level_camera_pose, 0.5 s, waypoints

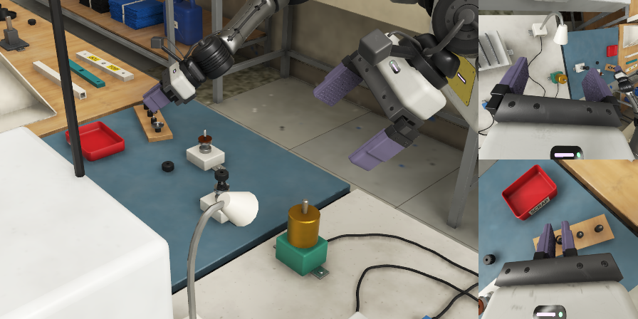R -193 621 1267, -81 58 -11, -14 0 99, 14. L 129 338 634, -68 73 4, -32 -34 89, 94. Base. Camera 1490, 1 52 85, 100 -1 0
R452655567419558489486500599014 L532584408432573504468466589094 B500500500

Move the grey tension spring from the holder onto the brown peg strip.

R452657567419558489486500599012
